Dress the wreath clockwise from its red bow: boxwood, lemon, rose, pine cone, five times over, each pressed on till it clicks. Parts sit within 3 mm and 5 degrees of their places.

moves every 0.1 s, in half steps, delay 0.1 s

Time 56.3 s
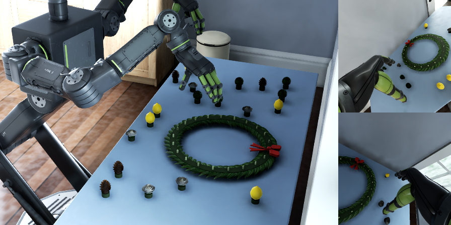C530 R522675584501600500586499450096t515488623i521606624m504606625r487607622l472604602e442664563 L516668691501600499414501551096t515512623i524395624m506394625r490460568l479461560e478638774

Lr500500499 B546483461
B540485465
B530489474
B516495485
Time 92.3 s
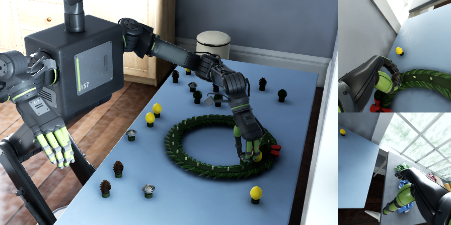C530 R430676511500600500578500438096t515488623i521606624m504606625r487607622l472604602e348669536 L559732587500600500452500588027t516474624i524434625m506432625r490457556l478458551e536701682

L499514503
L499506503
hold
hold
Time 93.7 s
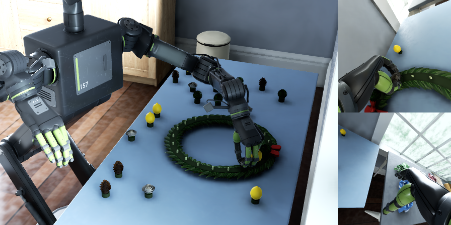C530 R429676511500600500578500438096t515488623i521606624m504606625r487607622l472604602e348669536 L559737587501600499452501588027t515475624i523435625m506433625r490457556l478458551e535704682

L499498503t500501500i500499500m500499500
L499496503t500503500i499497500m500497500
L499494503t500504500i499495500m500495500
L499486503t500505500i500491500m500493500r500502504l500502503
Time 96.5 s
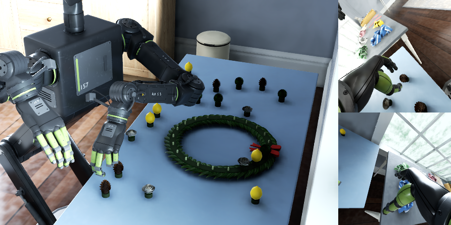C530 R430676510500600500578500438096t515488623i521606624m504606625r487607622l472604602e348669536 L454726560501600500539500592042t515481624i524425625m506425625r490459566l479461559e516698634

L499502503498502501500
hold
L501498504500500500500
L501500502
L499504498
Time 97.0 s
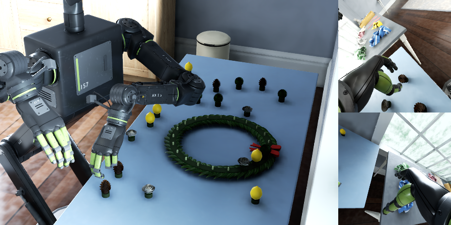C530 R430676511500600500578500438096t515488623i521606624m504606625r487607622l472604602e348669536 L453727560500600500541500591042t515481624i524425625m506425625r490459566l479461559e516697634

L501510496e501490496
L501520496e506484498
L501532496m500499500e500500500
L499542498t500493500i500503500m500503500r500500499e495518504
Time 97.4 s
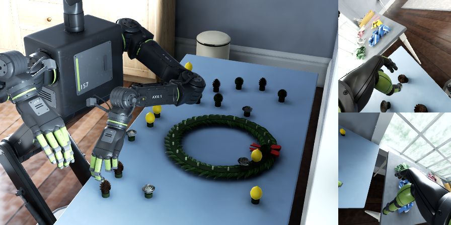C530 R430676510500600500578500438096t515488623i521606624m504606625r487607622l472604602e348669536 L453730559500600500541500591042t515481624i524425625m506425625r490459566l479461559e517696634

L501546502t500496500i500504500m500504500r500501500e494524507
L501536502t500496500i500504500
L501520502t500497500i500504500m500504500
L499508503i500504500m500504500
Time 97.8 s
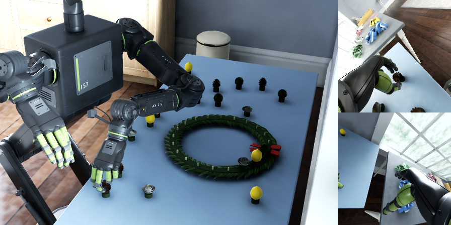C530 R430676510500600500578500438096t515488623i521606624m504606625r487607622l472604602e348669536 L453739558500600500541500591034t515477624i524428625m506428625r490460566l479461559e516700635

Lt500497500i500504500m500504500
Lt500502500i500504500m500504500
Lt500499500i499500500m501500500
Lt501488498i499504499m500504499r500499498l500499499
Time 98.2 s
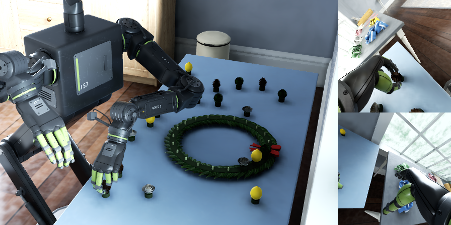C530 R430676511500600500578500438096t515488623i521606624m504606625r487607622l472604602e348669536 L453741558500600500541500591029t515476624i524432625m506431625r490460566l479461559e516701636

L501496502t502476493i499508497m500508497r500500497l501500497
L501486502t502472490i499513496m499512495
L501474504t502474491r500500497l501499497
L499466504t502474491i498515496m499514495r500500497l501499497
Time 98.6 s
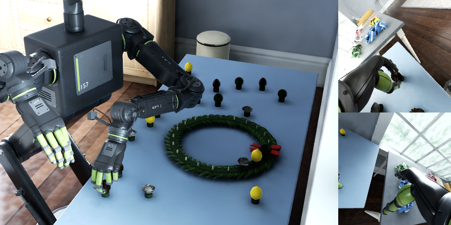C530 R430676510500600500578500438096t515488623i521606624m504606625r487607622l472604602e348669536 L453740558500600500541500591026t516473624i524432625m506431625r490460563l479461557e516700635

L499464503
L499474503i498514496m500514495r500500497l500500498
Ll500500498
hold
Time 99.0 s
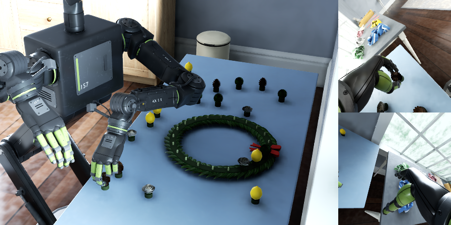C530 R430676510500600500578500438096t515488623i521606624m504606625r487607622l472604602e348669536 L453733559500600500541500591025t515473624i524433625m505432625r490460560l479460554e516697634

Lr500499498l500499498
L501494502
L503476503
L508452505r500499499l500499499
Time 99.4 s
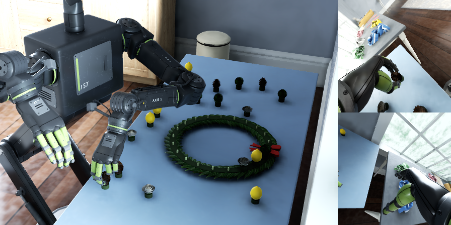C530 R430676510500600500578500438096t515488623i521606624m504606625r487607622l472604602e348669536 L454732559500600500540500591025t515473624i524433625m506432625r490459558l478459552e516697634

L526436512
L549430518
L582442526r499499499
L608460533
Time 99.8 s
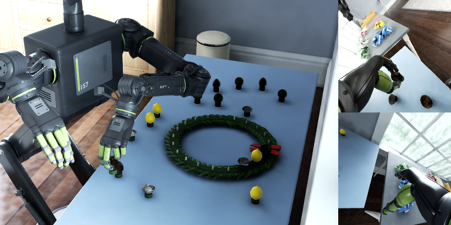C530 R430676510500600500578500438096t515488623i521606624m504606625r487607622l472604602e348669536 L462719561500600500540500591025t515473624i524433625m506432625r490459557l478458551e521691636

L620480537
L622492536e545494577
L622498536e538494575
L622496536
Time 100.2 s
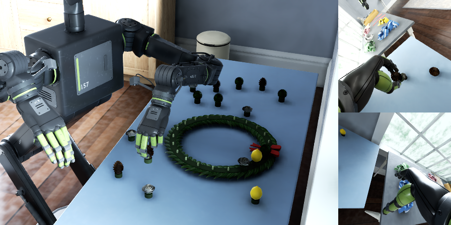C530 R430676511500600500578500438096t515488623i521606624m504606625r487607622l472604602e348669536 L489715569500600500540500592025t515473624i524433625m506432625r490458556l478458551e532688652

L622498536
L624498536
L624498536
L622498536500502500500
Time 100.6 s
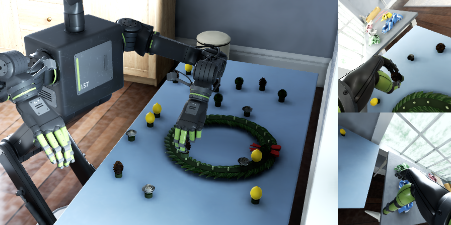C530 R430676511500600500578500438096t515488623i521606624m504606625r487607622l472604602e348668536 L516715576500600500540500592025t515473624i524433625m506432625r490458556l478458551e537688667

L612500534
L601504531
L582512526
L562518518
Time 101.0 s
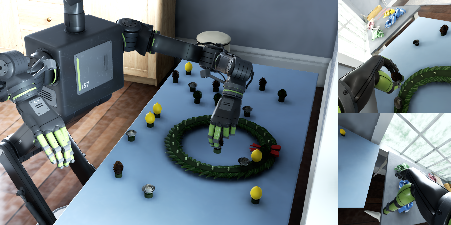C530 R430676510500600500578500438096t515488623i521606624m504606625r487607622l472604602e348668536 L541717583500600500541500591025t515473624i524433625m506432625r490458556l478458551e539688674

L536520512
L517518506
L506510504
hold
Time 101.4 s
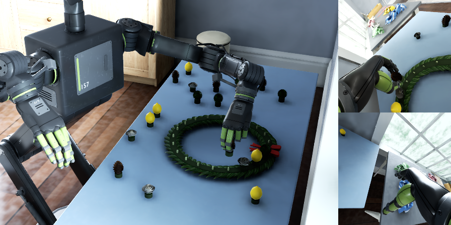C530 R430676510500600500578500438096t515488623i521606624m504606625r487607622l472604602e348668536 L548721585500600501541499591025t515473624i524433625m506432625r490458556l478458551e539689675

L499500503
L499500503498500501500
hold
L499500503
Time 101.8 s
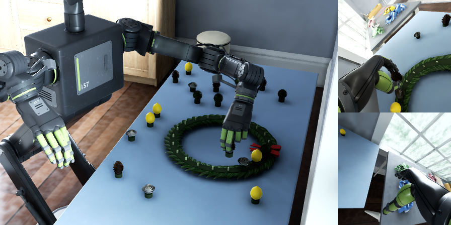C530 R430676510500600500578500438096t515488623i521606624m504606625r487607622l472604602e348668536 L548722585500600500541500591025t515473624i524433625m506432625r490458556l478458551e539689675

L499514503e499504504
L499532504e499508509
L501538504
L501534504
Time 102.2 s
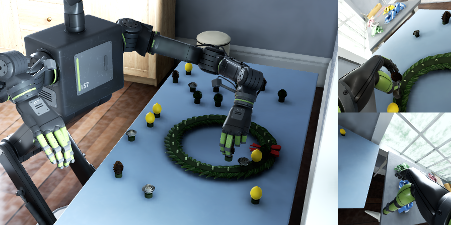C530 R430676510500600500578500438096t515488623i521606624m504606625r487607622l472604602e348669536 L548726586500600500541500591025t515473624i524433625m506432625r490458556l478458551e539691676

L501528502
L499520503
L499514503
L501514502
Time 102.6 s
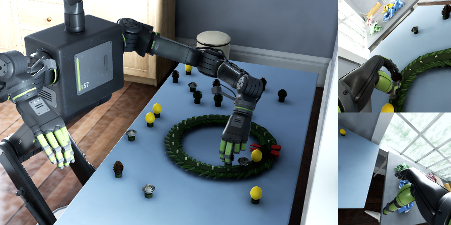C530 R430676510500600500578500438096t515488623i521606624m504606625r487607622l472604602e348669536 L548732586500600500541500591025t515473624i524433625m506432625r490458556l478458551e538693677

hold
hold
L499498503
hold
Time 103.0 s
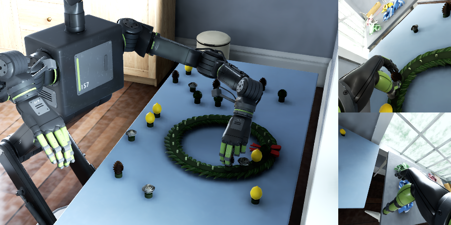C530 R430676510500600500578500438096t515488623i521606624m504606625r487607622l472604602e348669536 L548734586500600500541500591025t515473624i524433625m506432625r490458556l478458551e538694677

L499500503t503472490i498515496m500515494r500499499
L499508503t503470489i498515495
L499520503m499516494
L501522502
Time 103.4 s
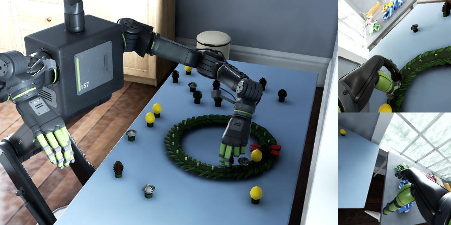C530 R430676510500600500578500438096t515488623i521606624m504606625r487607622l472604602e348669536 L548736586500600500541500591025t515473624i524434625m507432625r490457556l478458551e537695677

L499524503
R501498502 L499524503
hold
hold
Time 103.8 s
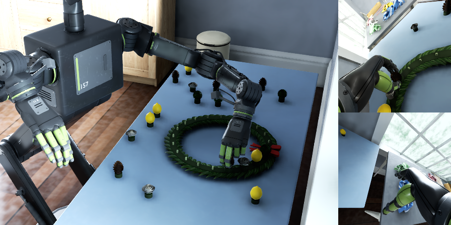C530 R430676511500600500578500438096t515488623i521606624m504606625r487607622l472604602e348669536 L548736586501600499541501591025t515473624i524434625m505433625r490457556l478458551e537696677

L499510503t503476492i498511497m500511496
L499498503t501492498i499504499m500504499
L499496503t500501500i500499500m500499500
L499494503t500503500i500497500m500497500
L499488504t500504500i500495500m500495500
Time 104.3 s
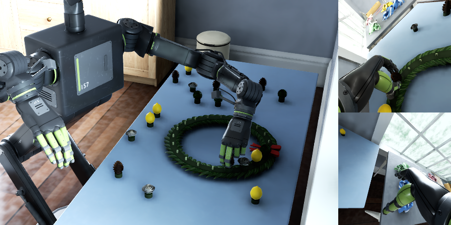C530 R430676510500600500578500438096t515488623i521606624m504606625r487607622l472604602e348669536 L548736586500600500541500591027t515475624i524433625m505432625r490457556l478458551e537695676

L499476504500498500500t500507500i500492500m500492500r500502504l500502504
L499458504500488500500i500494500m501495500r500501504l500501503
L501442508500480500500t500503500m501498500r500502507l501502506
L513436529500474500500
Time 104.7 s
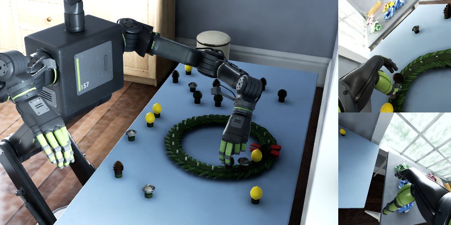C530 R430676510500600500578500438096t515488623i521606624m504606625r487607622l472604602e348669536 L548731586500600500537500593041t514481624i524426625m505424625r490459559l478460553e538693677

L529440557500470500500r500500504l500500503
L545458588500470500500r500500502l500500502e506476585
L556478607500470500500r500500502l500500502e498484599
L561492614498470501500r500500502e489486604
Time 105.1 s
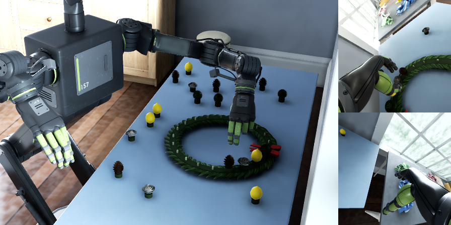C530 R430676510500600500578500438096t515488623i521606624m504606625r487607622l472604602e348669536 L554719597500600500517500599042t514482624i524425625m506425625r490459564l478460558e540688690

L559498615500470500500r500500502
L560500617501470502500
L561498616501470502500
L561498614500470500500
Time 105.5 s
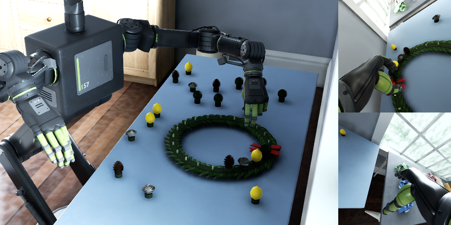C530 R430676511500600500578500438096t515488623i521606624m504606625r487607622l472604602e348669536 L567718623500600500493500600042t514482624i524425625m506425625r490459566l478461559e536685713

L560500612500472500500
L559500615500472500500
L561498614500470500500
L561498614502470499500
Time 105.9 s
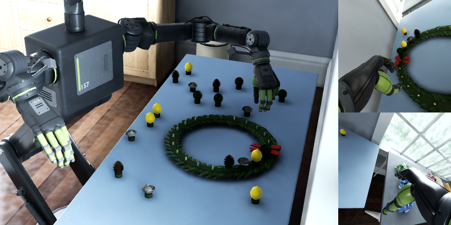C530 R430676511500600500578500438096t515488623i521606624m504606625r487607622l472604602e348669536 L581718648500600499471501596042t514482624i524425625m506425625r490459566l478461559e529681729

L561500614500470500500
L560498612500470500500
L560498612500470500500
L562500611500470500500
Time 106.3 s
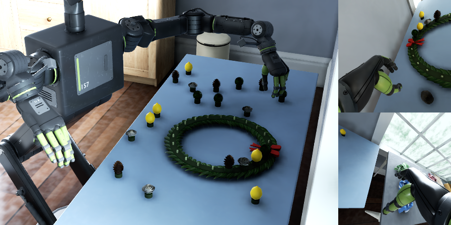C530 R430676511500600500578500438096t515488623i521606624m504606625r487607622l472604602e348669536 L595718674500600499449500586042t514482624i524425625m506425625r490459566l478461559e523677737

L562504611502470499500
L557510603502470499500
L547516589500470500500
L538526569500472500500
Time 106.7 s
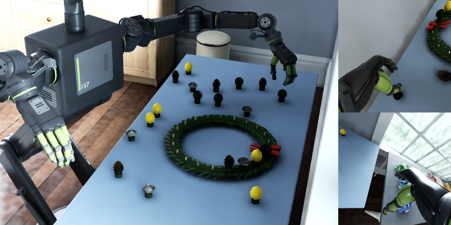C530 R430676511500600500578500438096t515488623i521606624m504606625r487607622l472604602e348669536 L608719699500600500431500572042t514482624i524425625m506425625r490459566l478461559e522676739

L529530551502474499500e502496499
L517530530502480499500e500496500
L507522512502486499500e499500503
L499512503e499500503
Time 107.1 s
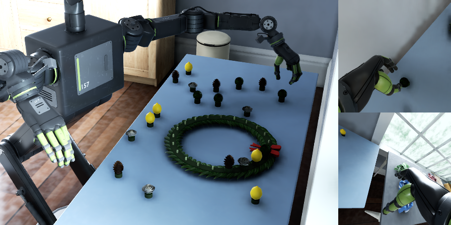C530 R430676511500600500578500438096t515488623i521606624m504606625r487607622l472604602e348669536 L614725711500600500418500558042t514482624i524425625m506425625r490459566l478461559e522676738

Le496504501
L499498498
hold
hold
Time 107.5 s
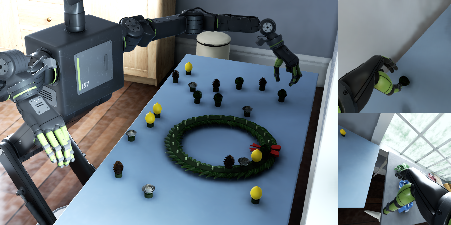C530 R430676511500600500578500438096t515488623i521606624m504606625r487607622l472604602e348668536 L614727712500600500417500556042t514482624i524425625m506425625r490459566l478461559e522677738

hold
hold
L497498497
L496498495
hold
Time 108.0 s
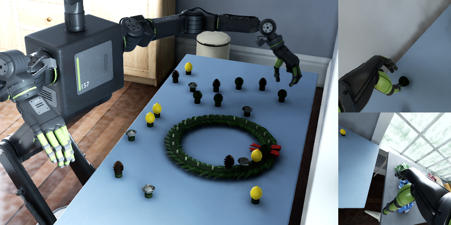C530 R430676511500600500578500438096t515488623i521606624m504606625r487607622l472604602e348669536 L614727711500600500417500556042t514482624i524425625m506425625r490459566l478461559e522677738

hold
L499502504
L498508507
L496520508
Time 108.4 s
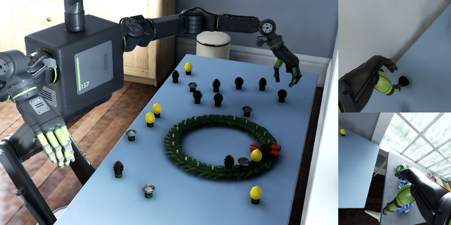C530 R430676511500600500578500438096t515488623i521606624m504606625r487607622l472604602e348669536 L614728711500600500417500556042t514482624i524425625m506425625r490459566l478461559e522677738

L496532508i500499500m500499500
L497542503t501493499i500503500m500503499r500500499l501500500
L499546498t501496500m500504500r500501500
L499534498t500496501i500504501
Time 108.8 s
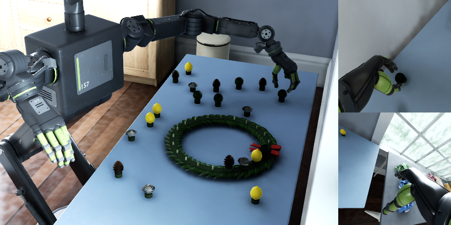C530 R430676511500600500578500438096t515488623i521606624m504606625r487607622l472604602e348669536 L614736713500600501417500556038t515479624i524426625m506426624r490459566l479461559e522678739

L499520498t500498501i500504501m500503501
Lt500497500i500504500m500504500
Lt500495500i500506500
L500498500t500499500i500506500m500499500r500499500
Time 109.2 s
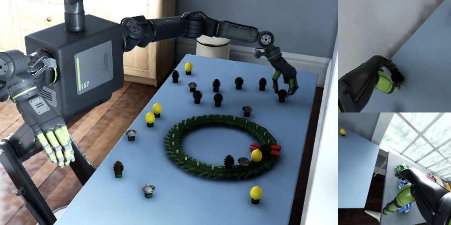C530 R430676511500600500578500438096t515488623i521606624m504606625r487607622l472604602e348669536 L614740713500600501417500556031t515477625i524430626m506430625r490460566l479461559e522680738

Lt500493498i499504499m500502499r500499499
Lt502481495i499508498m500508498r500500497l500500498
L497496499t503473492i498511496m500512496r500500497
L497486499t502480494i499510497m500509497r500500497l501500497
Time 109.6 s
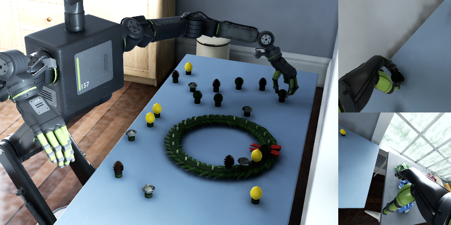C530 R430676511500600500578500438096t515488623i521606624m504606625r487607622l472604602e348669536 L614740713500600501417500556029t515475624i524432626m506431625r490460565l479461558e522680738

L498474501t502480494i498511497m499510497r500500497
L500464500t502479494r500500497l501499498
L500462500r500500497l500500498
L498474501t502478494i499512497m500511497r500500497l500500498
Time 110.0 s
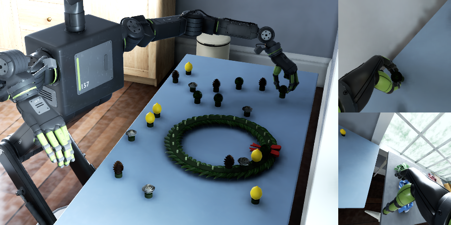C530 R430676511500600500578500438096t515488623i521606624m504606625r487607622l472604602e348669536 L614735713500600500417500556028t515474624i524432625m506431625r490460561l479460555e522679738

Lm500511496l500500498
Lt503477493r500499497l500499498
Ll500499498
L499494498t503475492i498513496m500512496
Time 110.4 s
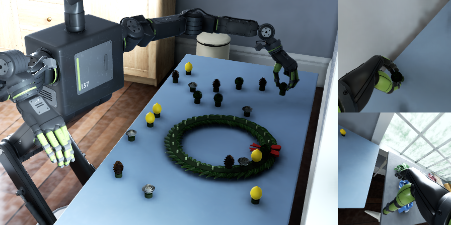C530 R430676511500600500578500438096t515488623i521606624m504606625r487607622l472604602e348669536 L614733713500600501417500556028t515475624i524432625m506431625r490460559l479460553e522678739

L497476497498504501500r500499499l500499499
L493454492500508500500l500499499
L485436478499512498500t503474491r499499499
L472430459500514500500t503473491r499499499
